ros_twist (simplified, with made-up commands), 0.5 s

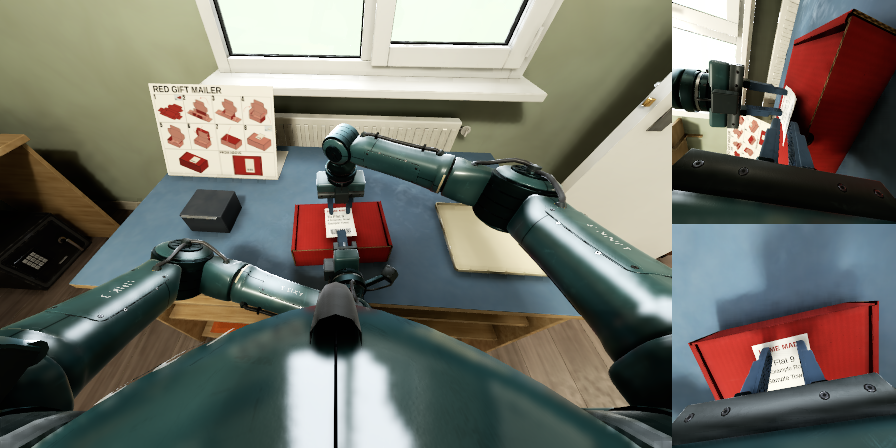R 534 -11 88, 11 1 -99, 6 -100 0, 35. L 427 -14 98, 98 6 -21, -21 -2 -98, 12. Base. Head 0 50. Camera 105 0 533, 65 0 -76, 0 -100 0

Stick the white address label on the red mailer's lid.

right_twist: {linear: {x: -0.040, y: -0.002, z: 0.037}, angular: {x: 0.00, y: 0.00, z: 0.00}}
right_gripper: {position: 0.035}
left_twist: {linear: {x: -0.126, y: -0.009, z: 0.050}, angular: {x: 0.00, y: 0.00, z: 0.00}}
left_gripper: {position: 0.012}
cmd_vel: {linear: {x: 0.000, y: 0.000}, angular: {z: 0.000}}
head: {pan: 0.00, tilt: 0.00}
